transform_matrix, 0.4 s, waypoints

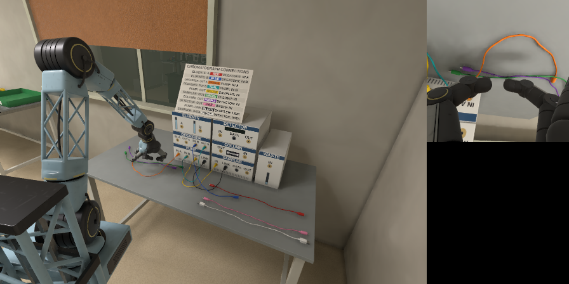R 673 -1 102, 37 1 -93, -3 100 0, 18, tips 0 -22 158, 30 125 157, 0 19 160, -30 125 157. Base. Camera -341 -492 774, 88 13 -45, 16 -99 4
matrix: -0.928 -0.028 0.372 0.673 -0.025 1.000 0.015 -0.001 -0.373 0.005 -0.928 0.102; gripper: 0.018; thumb: 0.000 -0.022 0.158; index: 0.030 0.125 0.157; middle: 0.000 0.019 0.160; ring: -0.030 0.125 0.157
base: 0.000 0.000 0.000

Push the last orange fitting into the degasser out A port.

matrix: -0.907 -0.244 0.343 0.724 -0.203 0.967 0.152 0.153 -0.369 0.068 -0.927 0.083; middle: 0.000 0.020 0.160; ring: -0.030 0.124 0.157
